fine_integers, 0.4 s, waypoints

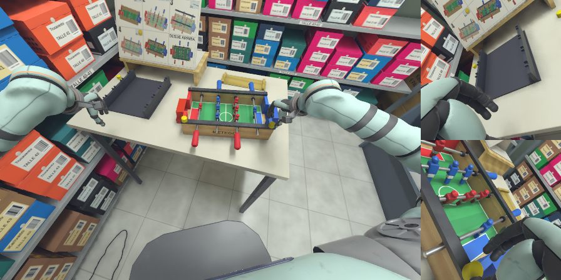R 467 -332 117, 0 0 -100, 100 9 0, 32, tips 13 16 105, 18 61 105, 3 61 105. L 535 239 170, 1 -1 -100, -100 -5 -1, 38, tips 13 -14 105, 18 -65 106, 3 -64 105. Base. Head -12 49. Camera 127 -16 550, 56 -13 -82, -20 -98 2
46718,-33171,11658,21203,23159,-1,3215,1274,1644,10453,1756,6124,10543,336,6114,10494,53459,23882,17014,-22751,21659,-149,3754,1252,-1431,10477,1788,-6470,10590,324,-6420,10540,0,0,0,-2009,8493

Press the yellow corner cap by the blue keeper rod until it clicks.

46262,-33219,10000,21208,23170,-14,3153,1283,1729,10458,1754,6115,10470,338,6121,10490,53445,23902,16993,-22762,21662,-136,3780,1265,-1377,10476,1785,-6476,10588,329,-6451,10535,2,13,-1,-2013,8493
